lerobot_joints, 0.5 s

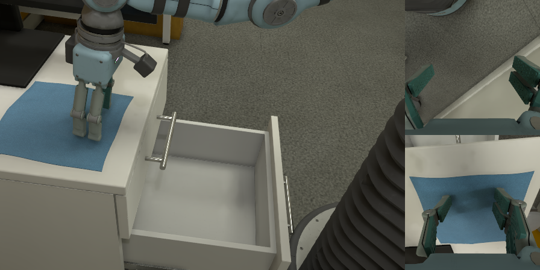R joints 58 31 38 14 -92 25, 506 -489 352, 10 -8 -99, 76 65 2, 71. L joints 12 0 102 0 -114 0, 356 212 241, 0 0 -100, 0 100 0, 120. Torso joints 150. Camera 705 -31 774, -52 -51 -69, -76 64 10
{"right_j1.pos": 57.6, "right_j2.pos": 31.1, "right_j3.pos": 38.0, "right_j4.pos": 14.3, "right_j5.pos": -91.7, "right_j6.pos": 24.6, "right_grip.pos": 60, "left_j1.pos": 11.8, "left_j2.pos": 0.0, "left_j3.pos": 102.5, "left_j4.pos": 0.0, "left_j5.pos": -114.3, "left_j6.pos": 0.0, "left_grip.pos": 100, "t1.pos": 149.6}

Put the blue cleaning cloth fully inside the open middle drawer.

{"right_j1.pos": 57.1, "right_j2.pos": 31.0, "right_j3.pos": 38.2, "right_j4.pos": 14.2, "right_j5.pos": -91.1, "right_j6.pos": 24.9, "right_grip.pos": 60, "left_j1.pos": 11.8, "left_j2.pos": 0.0, "left_j3.pos": 102.5, "left_j4.pos": 0.0, "left_j5.pos": -114.3, "left_j6.pos": 0.0, "left_grip.pos": 100, "t1.pos": 149.6}
